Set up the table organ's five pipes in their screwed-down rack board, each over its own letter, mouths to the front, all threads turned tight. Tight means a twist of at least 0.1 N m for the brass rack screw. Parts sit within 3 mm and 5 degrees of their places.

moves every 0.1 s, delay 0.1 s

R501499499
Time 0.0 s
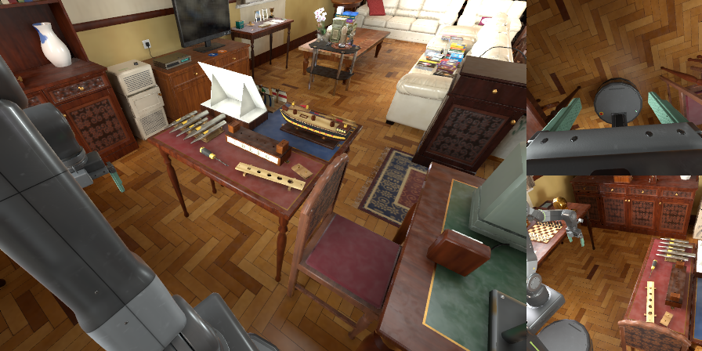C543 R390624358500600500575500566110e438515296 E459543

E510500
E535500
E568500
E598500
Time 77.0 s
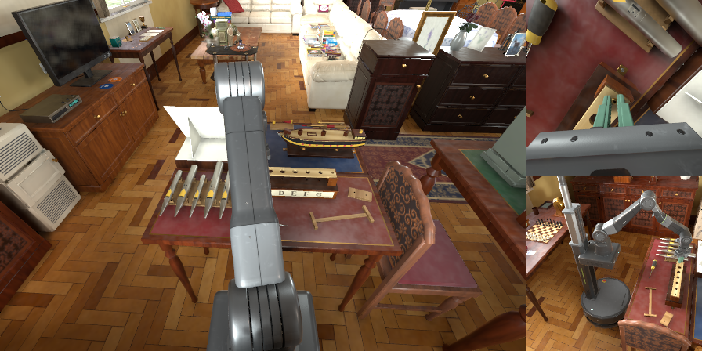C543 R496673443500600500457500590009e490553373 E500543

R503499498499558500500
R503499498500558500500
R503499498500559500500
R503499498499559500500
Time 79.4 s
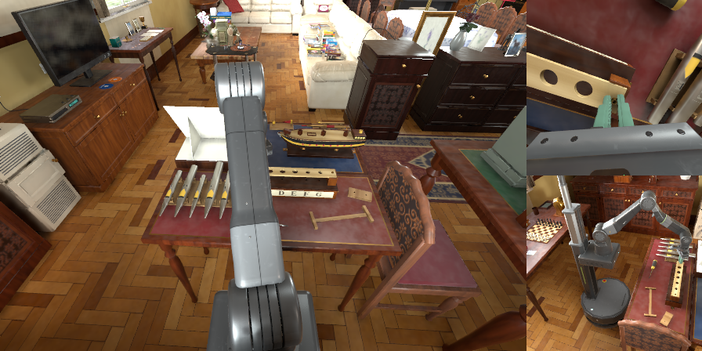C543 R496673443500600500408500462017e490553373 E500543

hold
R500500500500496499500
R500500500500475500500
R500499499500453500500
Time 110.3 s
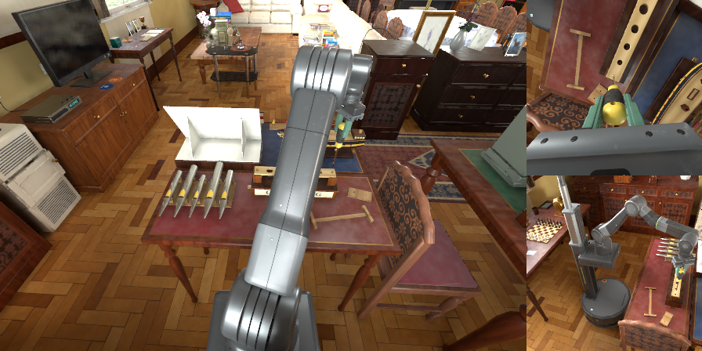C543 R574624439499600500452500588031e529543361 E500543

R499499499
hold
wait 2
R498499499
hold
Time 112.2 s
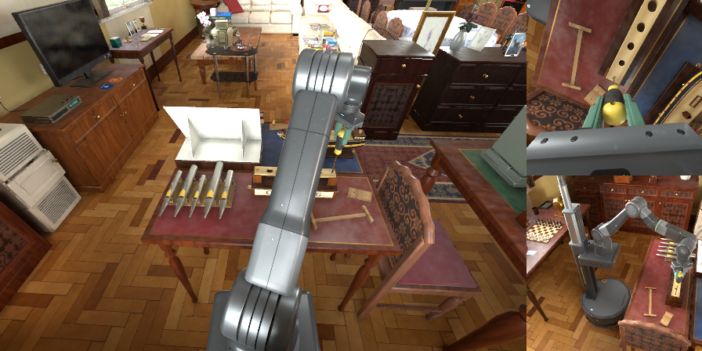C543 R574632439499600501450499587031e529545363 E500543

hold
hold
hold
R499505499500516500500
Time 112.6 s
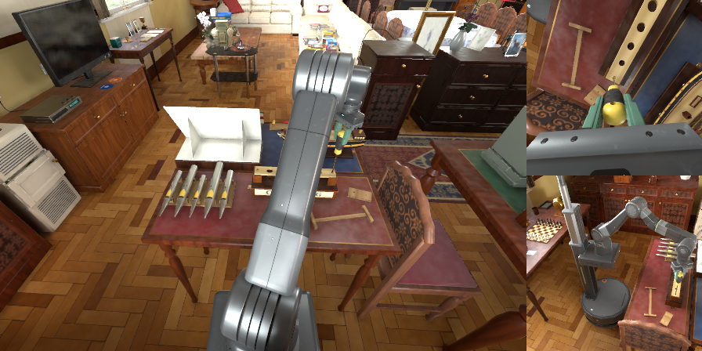C543 R574632439499600501450499587031e530545363 E500543

R498505500500532500500
R499505501500536500500
R499505501500536501500
R499505501500537501500
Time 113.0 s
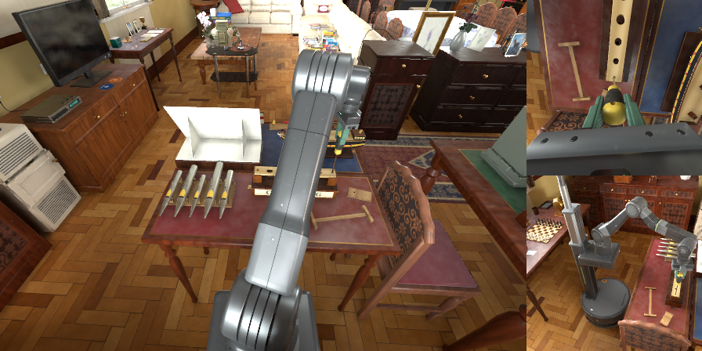C543 R574632439499600501499499600031e529545363 E500543

R499505500500537500500
R499505500500537500500
R500505500500537501500
R500505500500537501500
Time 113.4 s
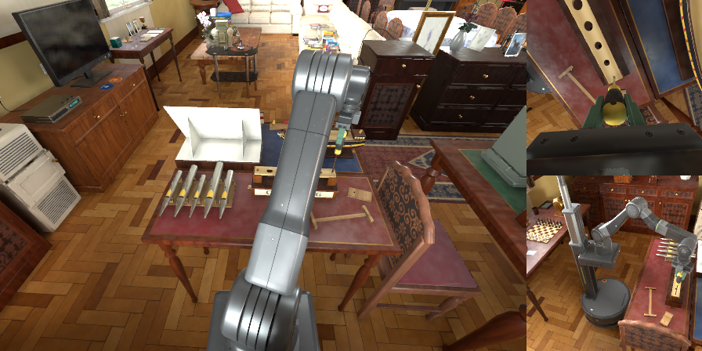C543 R574632440500600501553499585031e529546363 E500543

R500504500500537500500
R500504500500537500500
R500504500500537500500
R500504499500537500500
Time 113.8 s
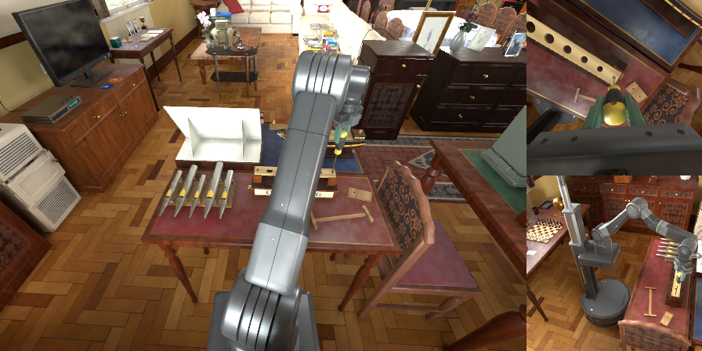C543 R575632441500600501590499544031e530546364 E500543

R501504499500537500500
R501504499500537501500
R501504499500537500500
R500504499500537500500
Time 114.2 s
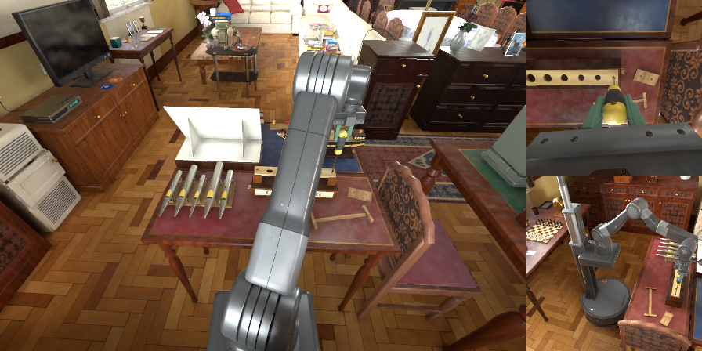C543 R575632441501600501599499489031e530546364 E500543

R500504498501537500500
R501504498501537500500
R501504498500537500500
R501504498500537500500
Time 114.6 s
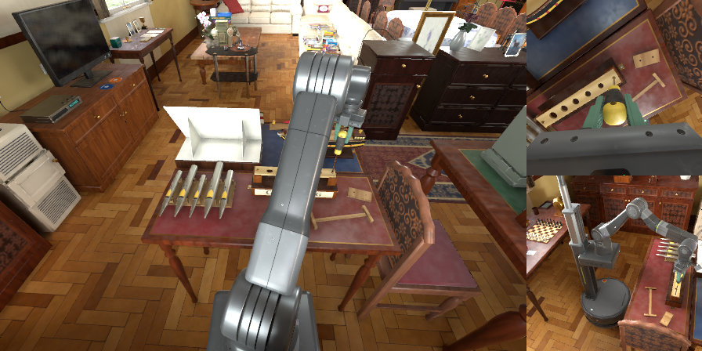C543 R576632440501600500578499438031e530547364 E500543

R500504498500537500500
R500504497500537500500
R500504497500537500500
R500504497500538500500
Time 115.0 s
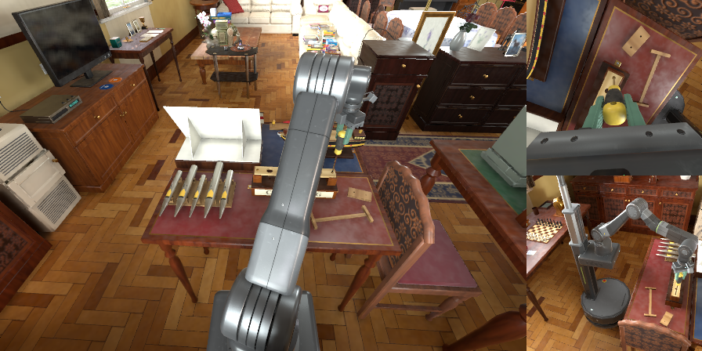C543 R576632440501600500534499406031e530546364 E500543

R500504497500538500500
R499504497500538500500
R499499499500500500500
hold
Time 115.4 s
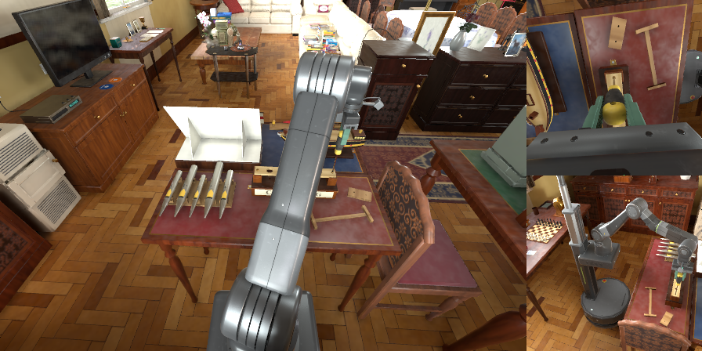C543 R576632439501600499502499400031e530546364 E500543

hold
hold
hold
R500498499
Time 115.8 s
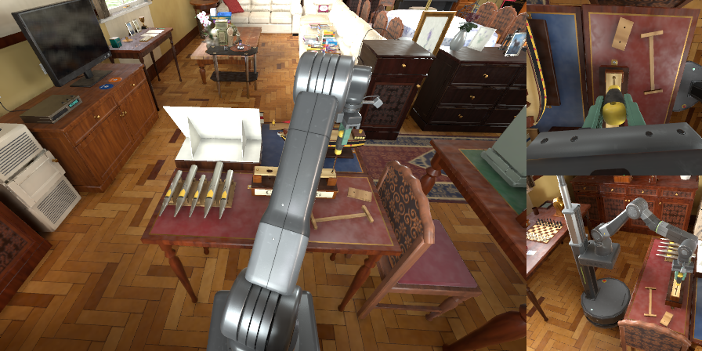C543 R576632439501600499507499400031e530546363 E500543

R500495499
R498491498500499500500
R492488494500492500500
R484487490501484500500
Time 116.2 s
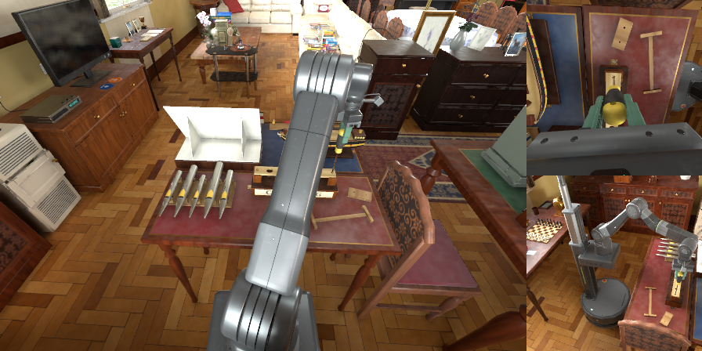C543 R575630438500600499512499401031e529544362 E500543

R474490484500472499500
R465494478499460499500
R461498475499455498500
R459500474498453497500
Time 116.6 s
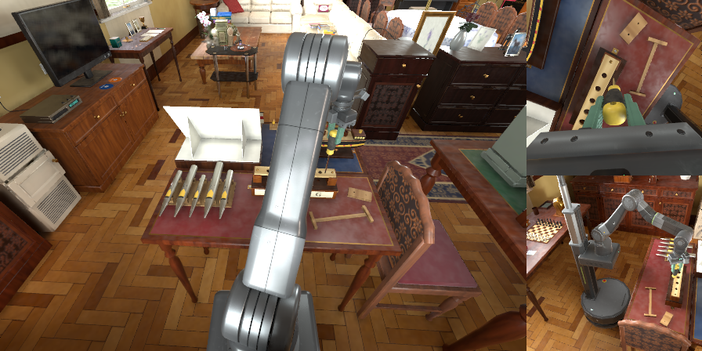C543 R562627430503600500563498422031e521534353 E500543

R459501473496452496500
R460502473496452495500
R460503473495453494500
R460504473493453493500
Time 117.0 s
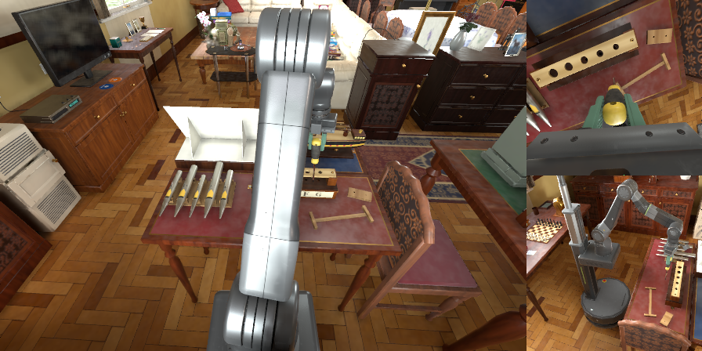C543 R544628418511599499598488485031e510525343 E500543

R461506474491453493500
R462508474490454492500
R462509473488455491500
R462510473486456491500
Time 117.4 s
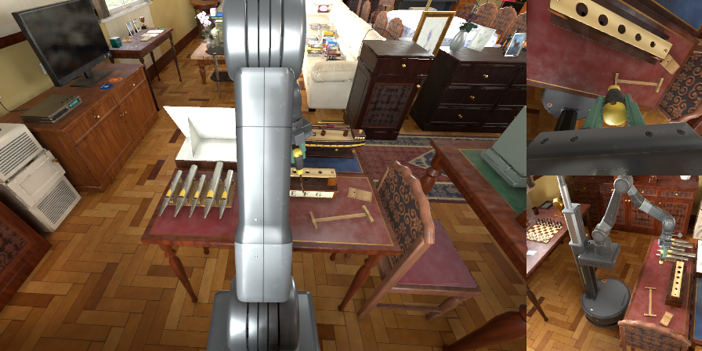C543 R527632407526596497581480555031e500521336 E500543

R463513474484457490500
R465516475483458489500
R469520478483463490500
R475525482485471492500
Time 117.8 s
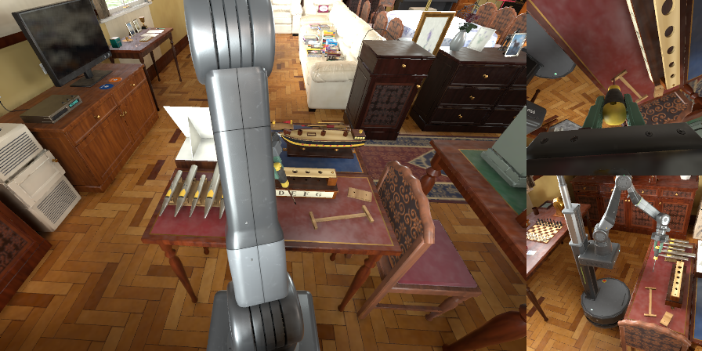C543 R512639396544590495529491595031e489521335 E500543

R484532488490482495500
R493538494495492498500
R498539498498497500500
R499538499
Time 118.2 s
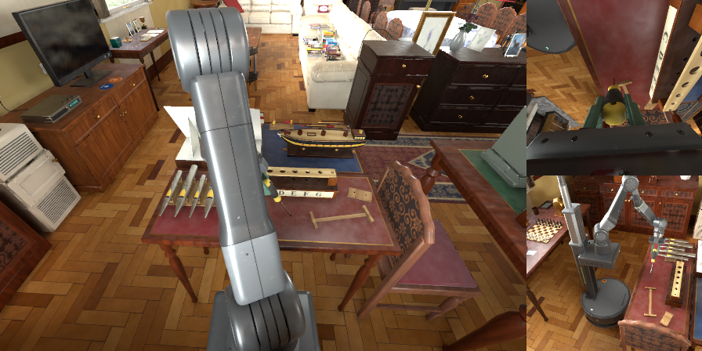C543 R507655393550587494511500599031e482529346 E500543

R496532499501500502500
R491526500501501504500
R483522501501500507500
R476523502502500511500
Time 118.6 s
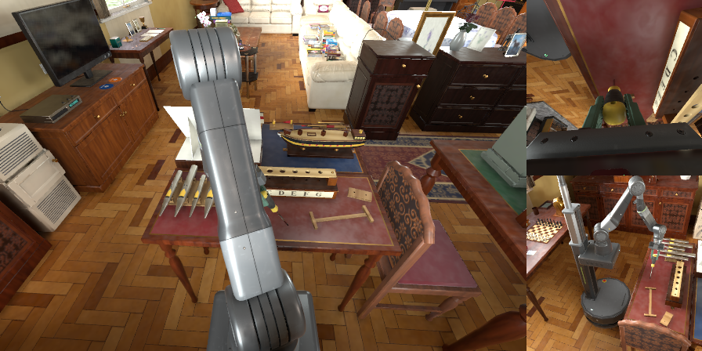C543 R503668394545589495511500599032e478535353 E500543

R472525503502500514500
R472527502502500516500
R474529502502500516500
R477531502502500516500
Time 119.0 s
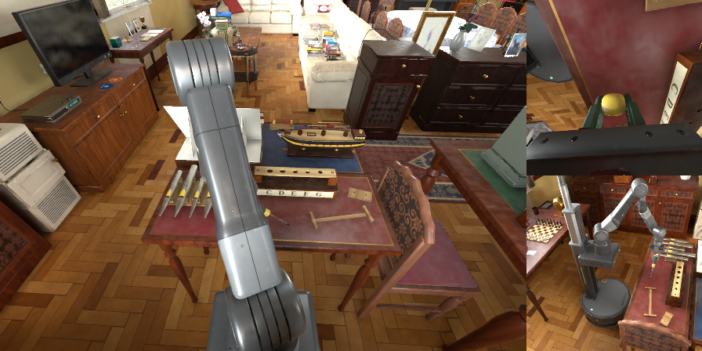C543 R491680395526597497511500599031e475540358 E500543

R480533502502500516500
R484533501502500516500
R490529500502500513500
R495523500501500510500
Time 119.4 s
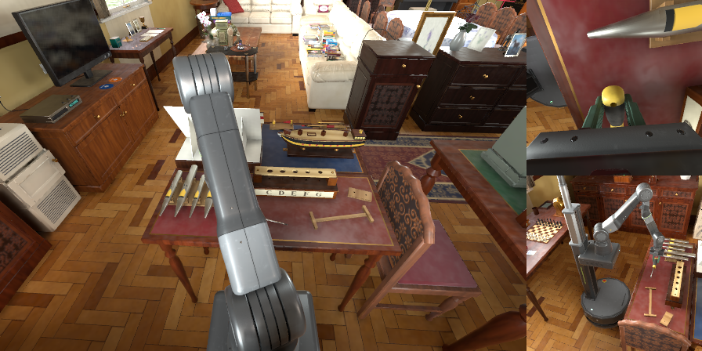C543 R483695396506600500511500599031e474549366 E500543

R499514499
R502507499500500503500
hold
hold
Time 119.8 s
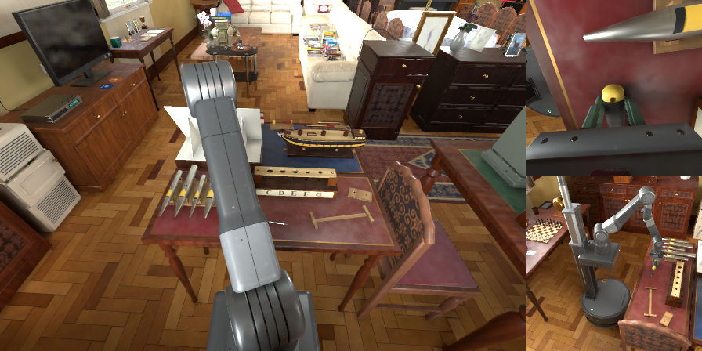C543 R483698396501600500511500599031e475552369 E500543

hold
R501499499500500500500
hold
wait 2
R500499500500500500513
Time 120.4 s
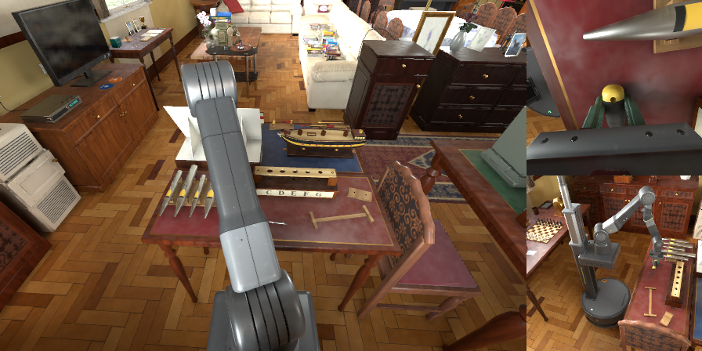C543 R483698396500600500511500599031e475552369 E500543

hold
hold
hold
hold
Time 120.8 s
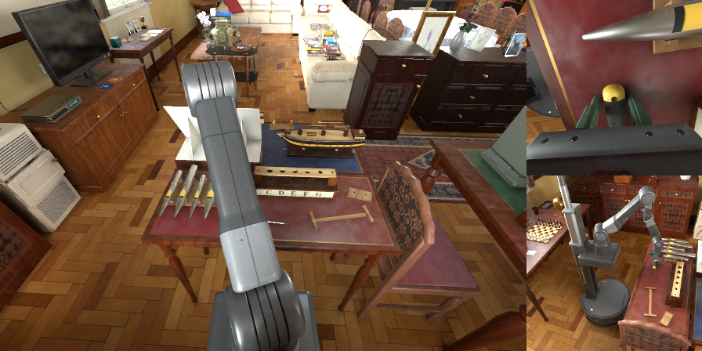C543 R483698396500600500511500599044e475552369 E500543

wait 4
R501500499
R502500499
hold
hold
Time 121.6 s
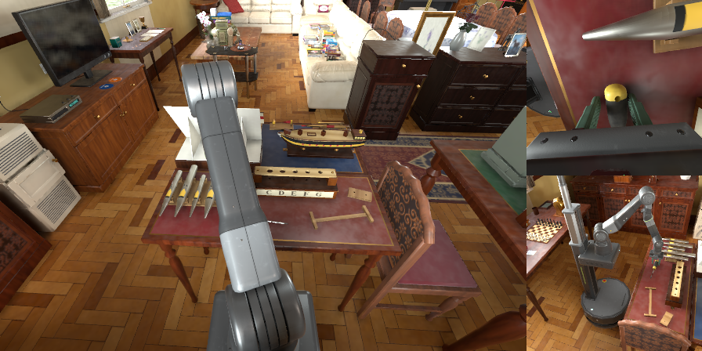C543 R483699396500600500511500599044e475552369 E500543

hold
R501496499
R501491499501500501492
R498483501501503501500
R493475503500506500500
